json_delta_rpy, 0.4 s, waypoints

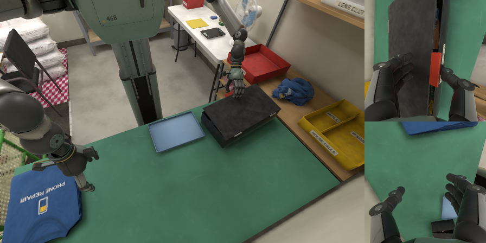R 539 -273 269, -1 0 -100, -100 0 1, 88, tips 0 -54 145, 23 51 147, 0 52 147, -23 52 147. L 280 476 137, 55 -26 -80, -84 -14 -53, 50, tips 0 34 145, 23 -33 147, 0 -33 147, -23 -33 146. Base. Camera 828 -50 820, -55 21 -81, 36 93 0

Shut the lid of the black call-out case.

{"right": {"position": {"x": 0.0, "y": 0.2, "z": 0.1}, "thumb": {"thumb_x": 0.0, "thumb_y": 0.1, "thumb_z": 0.1}, "index": {"index_x": 0.0, "index_y": 0.4, "index_z": 0.0}, "middle": {"middle_x": 0.0, "middle_y": 0.4, "middle_z": 0.0}, "ring": {"ring_x": 0.0, "ring_y": 0.4, "ring_z": 0.0}}, "left": {"position": {"x": -1.8, "y": -0.4, "z": -10.3}, "rotation": {"roll": 0.5, "pitch": -0.1, "yaw": 0.0}, "thumb": {"thumb_x": 0.0, "thumb_y": -1.5, "thumb_z": 0.0}, "index": {"index_x": 0.0, "index_y": -0.1, "index_z": -0.1}, "middle": {"middle_x": 0.0, "middle_y": -0.1, "middle_z": -0.1}, "ring": {"ring_x": 0.0, "ring_y": -0.1, "ring_z": -0.1}}}
